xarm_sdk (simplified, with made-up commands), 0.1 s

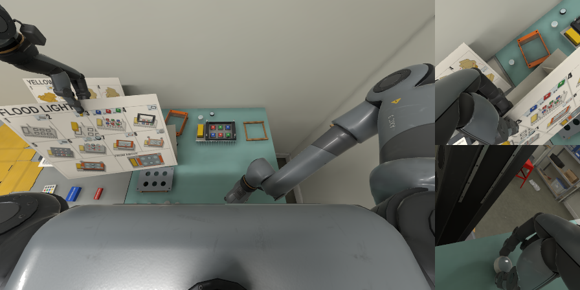R 188 -77 29, 1 -1 -100, -65 76 -1, 9, tips 15 29 123, 25 65 124, 6 44 67, -13 40 59. L 404 384 378, -50 -2 -86, -86 -4 50, 0, tips 17 -37 123, 24 -52 125, 6 -50 125, -14 -42 56. Base. Head 0 62. Camera 115 0 690, 47 0 -88, 0 -100 0
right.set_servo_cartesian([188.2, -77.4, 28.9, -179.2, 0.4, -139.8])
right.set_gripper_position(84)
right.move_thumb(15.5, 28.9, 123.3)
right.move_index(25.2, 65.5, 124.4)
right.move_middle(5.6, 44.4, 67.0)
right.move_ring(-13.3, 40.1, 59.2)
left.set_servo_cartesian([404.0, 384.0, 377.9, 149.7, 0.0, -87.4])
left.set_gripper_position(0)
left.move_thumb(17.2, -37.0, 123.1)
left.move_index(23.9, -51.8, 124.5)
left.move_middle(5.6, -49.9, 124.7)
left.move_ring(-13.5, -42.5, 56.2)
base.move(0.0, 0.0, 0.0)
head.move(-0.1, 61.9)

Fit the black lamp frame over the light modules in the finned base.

right.set_servo_cartesian([203.3, -85.4, 51.8, -179.2, 0.4, -147.8])
right.set_gripper_position(0)
right.move_thumb(18.0, 39.7, 120.9)
right.move_index(24.2, 54.4, 121.3)
right.move_middle(5.6, 44.3, 65.0)
right.move_ring(-13.2, 41.1, 58.0)
left.set_servo_cartesian([404.1, 372.2, 377.7, 149.6, 0.0, -87.4])
left.move_thumb(19.6, -61.8, 112.1)
left.move_index(22.9, -38.9, 118.7)
left.move_middle(5.6, -40.3, 119.5)
left.move_ring(-13.4, -42.5, 56.1)
head.move(-0.1, 61.8)
